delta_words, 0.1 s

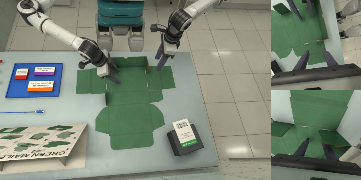R -33 763 420, 43 90 4, -10 0 100, 60. L 174 664 455, -11 99 -6, 2 6 100, 60. Base. Camera 781, 8 91 41, 100 -9 0

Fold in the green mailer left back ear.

R left 1 down 13 tipleft 1 close 1 L right 39 down 12 near 34 tipaway 3 cw 6 tipright 3 B500500500
